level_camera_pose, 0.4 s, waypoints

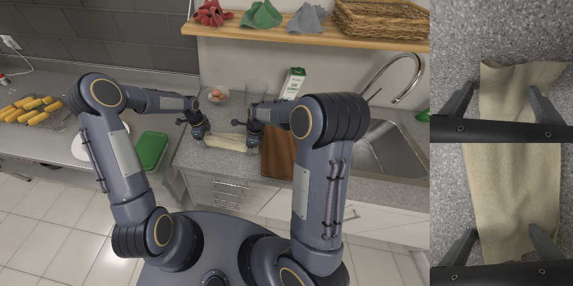R 165 621 433, 0 100 -1, 19 0 98, 77. L -38 620 474, 30 95 -6, 19 0 98, 77. Base. Head 11 54. Camera 635, 0 81 59, 100 0 0
R541655358500600499519500598077 L490655369530595494519500598077 B500500500 E500500

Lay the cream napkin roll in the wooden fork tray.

R541655358501600499519501598073 L490655368530595494519500598070 B500499500
